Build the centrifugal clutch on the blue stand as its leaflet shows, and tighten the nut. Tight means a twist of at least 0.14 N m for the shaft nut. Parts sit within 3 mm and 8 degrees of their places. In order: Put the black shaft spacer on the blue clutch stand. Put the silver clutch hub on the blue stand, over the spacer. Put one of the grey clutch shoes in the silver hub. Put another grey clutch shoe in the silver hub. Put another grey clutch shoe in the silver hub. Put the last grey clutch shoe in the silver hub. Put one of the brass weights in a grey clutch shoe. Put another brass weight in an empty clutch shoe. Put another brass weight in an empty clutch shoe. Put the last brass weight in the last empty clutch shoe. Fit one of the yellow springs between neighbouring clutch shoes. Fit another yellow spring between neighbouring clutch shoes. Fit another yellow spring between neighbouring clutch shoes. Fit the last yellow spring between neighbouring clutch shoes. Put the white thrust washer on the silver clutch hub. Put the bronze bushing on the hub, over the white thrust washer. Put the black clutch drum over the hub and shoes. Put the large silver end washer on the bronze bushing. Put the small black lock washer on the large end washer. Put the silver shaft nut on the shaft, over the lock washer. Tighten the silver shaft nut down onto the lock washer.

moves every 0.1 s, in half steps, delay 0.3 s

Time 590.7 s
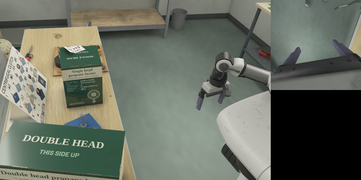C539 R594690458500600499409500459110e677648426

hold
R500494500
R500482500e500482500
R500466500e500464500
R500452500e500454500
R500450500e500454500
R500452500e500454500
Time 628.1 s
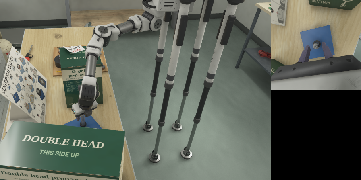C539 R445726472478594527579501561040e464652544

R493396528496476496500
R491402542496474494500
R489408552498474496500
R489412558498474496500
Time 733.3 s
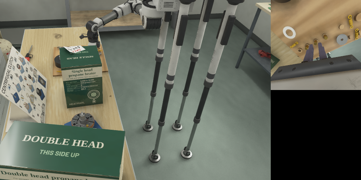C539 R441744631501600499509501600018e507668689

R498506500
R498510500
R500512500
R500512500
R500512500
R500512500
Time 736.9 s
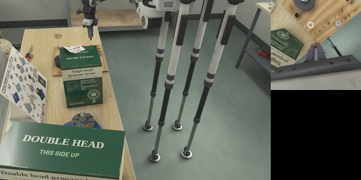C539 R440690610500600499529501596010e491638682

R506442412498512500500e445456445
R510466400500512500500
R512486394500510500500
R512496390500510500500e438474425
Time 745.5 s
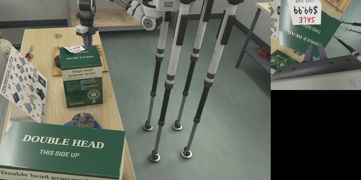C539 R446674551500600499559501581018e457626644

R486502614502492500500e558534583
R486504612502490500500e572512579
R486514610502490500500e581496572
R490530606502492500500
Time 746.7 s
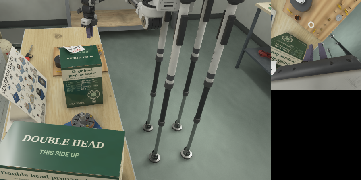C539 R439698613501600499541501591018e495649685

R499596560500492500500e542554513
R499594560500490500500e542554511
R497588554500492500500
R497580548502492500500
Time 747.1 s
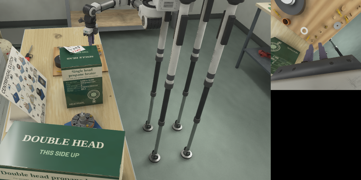C539 R439719626500600499535501594018e504660689

R499566540
R499550532500496502500
R500532522
R500520514500498500500
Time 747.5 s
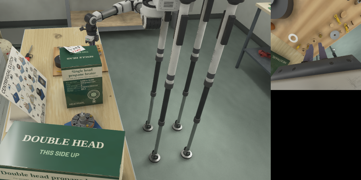C539 R438738637501600499529501596018e510668690

R500510506
hold
hold
hold
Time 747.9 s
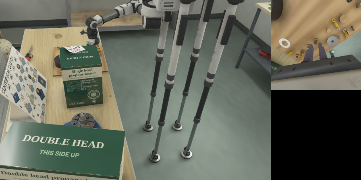C539 R438744641500600499527501596018e512670690

hold
R498502500
R498506498
R498510498
R498512498
R500512500
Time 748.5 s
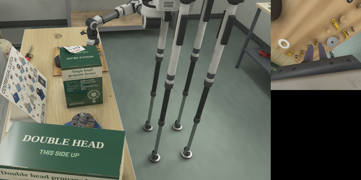C539 R438745641500600499527501596018e511670690

R500512500
R500512500
R500512500
R500510500
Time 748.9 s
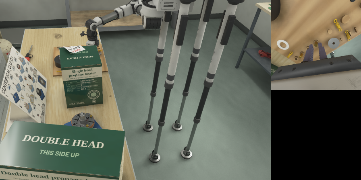C539 R438747641500600499527501596018e511671690

R500508500
hold
hold
R500500500500500500482
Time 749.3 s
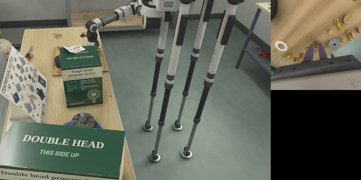C539 R437749641500600499527501596018e511672689

hold
hold
hold
hold
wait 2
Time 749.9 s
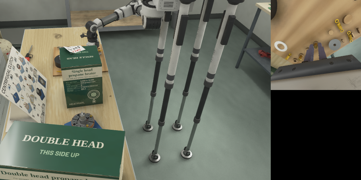C539 R437750641500600499527501596011e511672689

hold
R500488498
R500476498
R500454500
R500434500
R500412496500504500500e502460506
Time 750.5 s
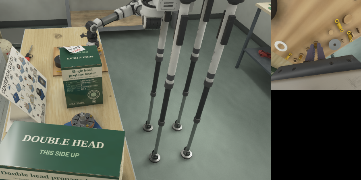C539 R437748641500600499527501596011e511671690

R500400486500508500500e498460504
R499398470500508500500
R499400454500508500500
R499406442500510498500
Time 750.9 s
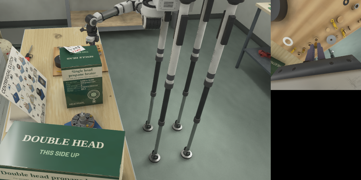C539 R437732640500600499529501596011e511663691

R499410434500510498500
R499412432498508500500
R499414432498508500500
R499414432500508500500
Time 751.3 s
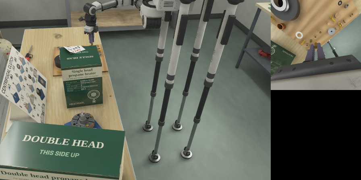C539 R437711630500600500535500594011e503653689

R499414430500508500500
R497412430498510500500
R499414430498510498500
R500420424500508500500e447452455
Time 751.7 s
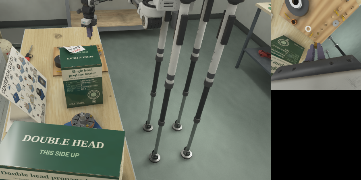C539 R437693615500600500541500591011e493641683

R500430418500508500500e445452447
R500450406498508500500e443454441
R500470396498508500500e439460433
R498488390500508500500e436468425
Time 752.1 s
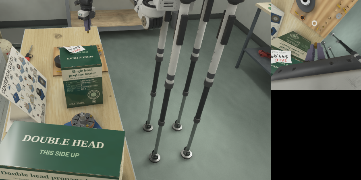C539 R437675599500600500547500588011e482630674

R498496390500510500500
R500500388498510500500
R500500388498508500500e444486413
R500500390500508500500e436514407
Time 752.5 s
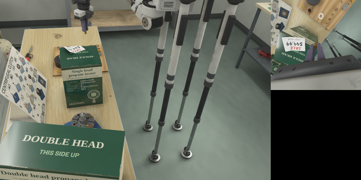C539 R437669577500600500553500585011e468622657

R498502390500508500500e442518405
R500502390498510500500e456502401
R500500388498510502500e468490399
R500500388500508502500
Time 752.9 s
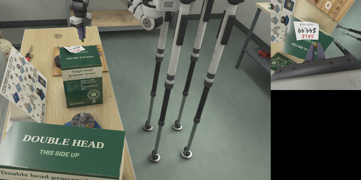C539 R437669553501600500558500581011e456622637

R500502390500508500500
R500502390498508500500
R500500390498508500500
R500500390500510500500
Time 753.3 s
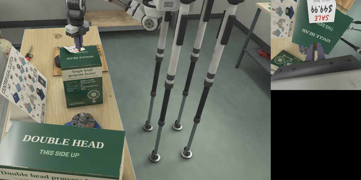C539 R437669529501600500564500577011e450621614

R500506390500510502500
R500518394498508502500
R500534398498508502500
R498556410500510500500
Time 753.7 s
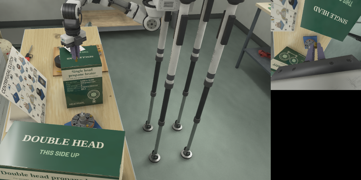C539 R437669505501600500569499572011e450621590

R498576420500510500500
R497586430498508502500
R499590436498508502500
R499594442500508500500
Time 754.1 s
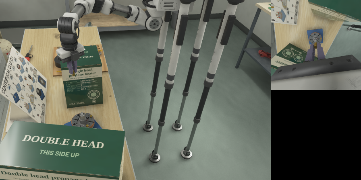C539 R437678484501600500574499568011e453628570

R499600448500508500500
R497606464498508500500
R496608482498508502500
R496600494500506502500
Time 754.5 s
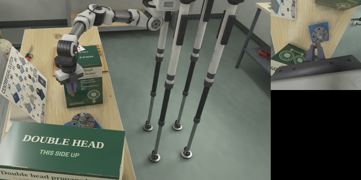C539 R437697470501600500578500563011e456640557

R500590498
R500574500
R498558502
R498538502
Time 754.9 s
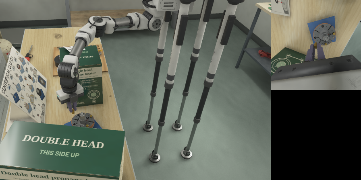C539 R436719466500600499581500559011e457651553

R500524500
hold
hold
hold
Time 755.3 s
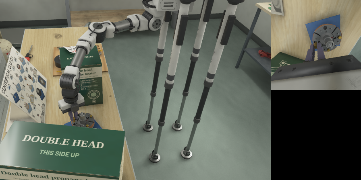C539 R436730466500600499581500559011e457656552

R500500500
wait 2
R500502500
R498506498
R498510496498500500500
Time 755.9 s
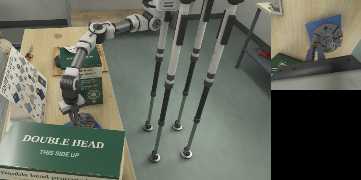C539 R436731466500600499581500559011e457656552

R500512496
R500512500
R500512500
R500512500
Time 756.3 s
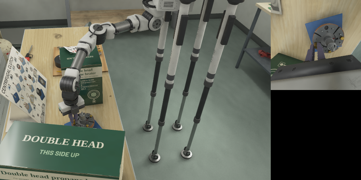C539 R436733466500600498581501559011e458657552

R500512500
R500510500
R500510500
R500512500
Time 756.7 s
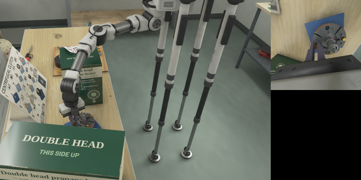C539 R436736466500600498581501559011e458659552

R500510500
hold
hold
R500504500500500500510
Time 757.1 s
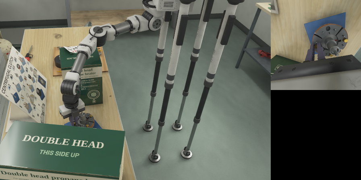C539 R436738466500600498581501559011e458660552

R500504500500500500507
hold
hold
hold
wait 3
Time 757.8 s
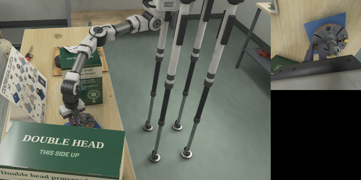C539 R436738466500600498581501559018e458660552

R500490500
R500476500
R500452500
R500432500
R500410500500498500500
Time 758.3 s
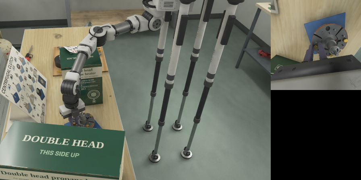C539 R436736466500600498581501559018e458659552

R500396504500496500500
R500390512500492500500
R500392524500490500500
R501398542500488498500
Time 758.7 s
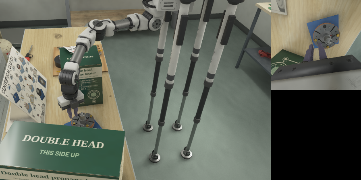C539 R436717466500600498580501560018e457649554

R499404558502488498500e479452558
R501408566502488500500
R501412568500488500500
R500418576500488500500
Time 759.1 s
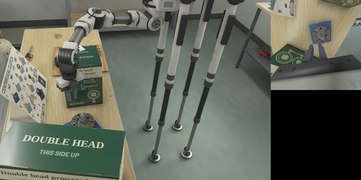C539 R436695474500600498575501567018e453637564

R500428584500488498500
R500450596500488498500
R500470606502488500500
R502488612502488500500
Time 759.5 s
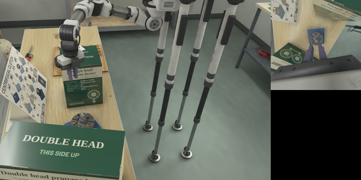C539 R437678491500600498568502573018e450626581

R502496612500488498500
R502500612500488498500
R502500614502488498500e508506610
R502500614502488500500
